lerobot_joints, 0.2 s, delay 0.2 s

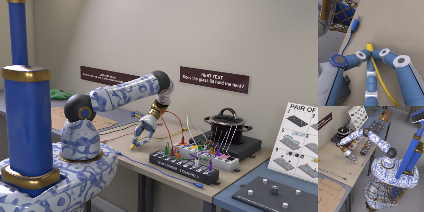R joints 30 73 52 75 -31 99 35, 440 12 33, -73 13 -67, 66 -12 -74, 3, tips 0 -9 147, 8 6 147, -7 6 147. Torso joints 561. Base. Camera -822 -814 590, 84 48 -24, 50 -87 4
{"j1.pos": 30.4, "j2.pos": 73.4, "j3.pos": 51.9, "j4.pos": 74.8, "j5.pos": -30.7, "j6.pos": 99.0, "j7.pos": 35.4, "grip.pos": 2, "thumb_x.pos": 0.0, "thumb_y.pos": -9.2, "thumb_z.pos": 146.8, "index_x.pos": 8.0, "index_y.pos": 5.5, "index_z.pos": 147.2, "middle_x.pos": -7.4, "middle_y.pos": 5.7, "middle_z.pos": 147.2, "t1.pos": 561.2, "forward.pos": 0.0, "left.pos": 0.0, "turn_left.pos": 0.0}

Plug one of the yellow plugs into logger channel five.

{"j1.pos": 30.4, "j2.pos": 73.1, "j3.pos": 52.0, "j4.pos": 74.9, "j5.pos": -30.6, "j6.pos": 99.2, "j7.pos": 35.4, "grip.pos": 0, "thumb_x.pos": 0.0, "thumb_y.pos": -1.9, "thumb_z.pos": 143.3, "index_x.pos": 5.2, "index_y.pos": -1.0, "index_z.pos": 145.9, "middle_x.pos": -6.1, "middle_y.pos": 1.4, "middle_z.pos": 147.0, "t1.pos": 561.2, "forward.pos": -0.1, "left.pos": 0.1, "turn_left.pos": 0.0}
